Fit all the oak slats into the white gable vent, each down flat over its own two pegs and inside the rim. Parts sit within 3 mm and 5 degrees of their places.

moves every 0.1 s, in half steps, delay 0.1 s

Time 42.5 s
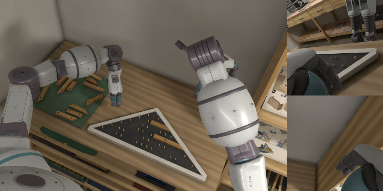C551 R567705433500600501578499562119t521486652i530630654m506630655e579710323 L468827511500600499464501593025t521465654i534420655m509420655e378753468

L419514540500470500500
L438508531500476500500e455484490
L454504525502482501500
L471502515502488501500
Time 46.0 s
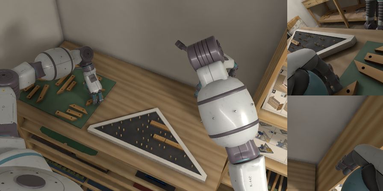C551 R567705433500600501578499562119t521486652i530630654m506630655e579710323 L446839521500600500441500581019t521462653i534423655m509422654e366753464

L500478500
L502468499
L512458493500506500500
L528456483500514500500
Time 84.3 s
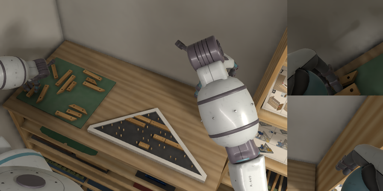C551 R567705433500600501578499562119t521486652i530630654m506630655e579710323 L364832531500600500591500458018t521464653i534425655m509424655e323726439

L585470471500522500500
L605482464500528500500
L619488460500534500500
L624492457498534499500
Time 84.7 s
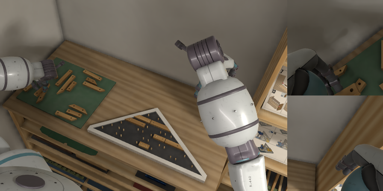C551 R567705433500600501578499562119t521486652i530630654m506630655e578710323 L379826525500600500583500444018t521464653i534425655m509424655e323726439

L624496457498534499500
L624498457498534499500
L624498457498534499500
L624500457501534498500
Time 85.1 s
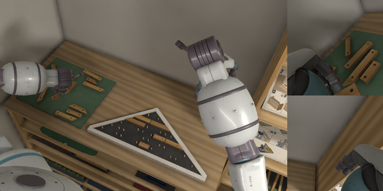C551 R567705433500600501578499562119t521486652i530630654m506630655e578710323 L409825515499600500564501423018t521464653i534425655m509424655e331730446

L624500457501536498500
L622500457499536498500
L622500457498534499500t501495499
L622502457500534500500
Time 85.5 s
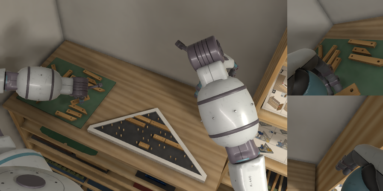C551 R567705433500600501578499562119t521486652i530630654m506630655e578710323 L432824507500600500545501410018t521464653i534425655m509424655e338735452

L624500457501534498500e565530534
L624502457499534498500e572526534
L623500459501536498500e574526533
L622508457500536500500e576530531
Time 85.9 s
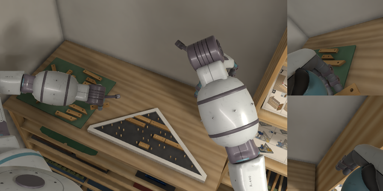C551 R567705433500600501578499562119t521486652i530630654m506630655e578710323 L462824497500600500518500402018t521464653i534425655m509424655e356743461

L624504457500534500500
L624502457499534498500
L622506457499534498500
L620506456501534498500e586524519
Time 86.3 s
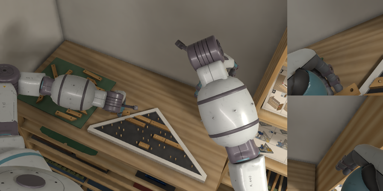C551 R567705433500600501578499562119t521486652i530630654m506630655e578710323 L488825488499600500492500400018t521464653i534425655m509424655e374750467

L622504457501534498500e587518515
L610504462501532498500e580518511
L596504466501528498500e571516507
L574506472498522499500
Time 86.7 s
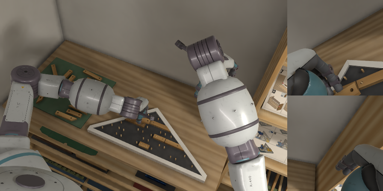C551 R567705433500600501578499562119t521486652i530630654m506630655e579710323 L513826480500600501468501405018t522464653i534425655m509424655e392754470

L557500480499516498500
L535500487501510498500
L519502493501506498500
L509500496
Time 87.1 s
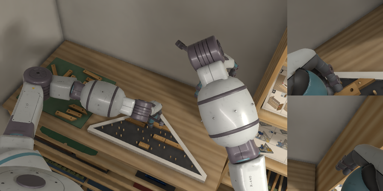C551 R567705433500600501578499562119t521486652i530630654m506630655e578710323 L523826476500600501458501409018t522464653i534425655m509424655e398755470

L504500499
hold
L500500500
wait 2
L499502496499500502500
